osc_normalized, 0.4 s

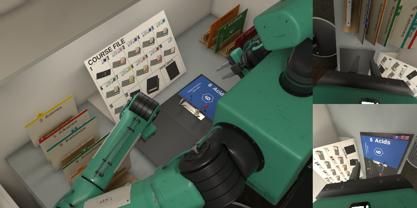R 412 -310 1007, 59 24 -77, -79 -3 -61, 28. L 429 147 1051, 26 -3 -96, 96 -3 27, 30. Base. Camera -86 574 2086, 42 -43 -79, -72 -70 0

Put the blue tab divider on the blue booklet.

[-0.038, -0.063, 0.023, -0.048, -0.184, 0.283, 0.49, 0.002, 0.383, -0.025, 0.262, 0.340, 0.042, 0.46, 0.000, 0.000, 0.000]
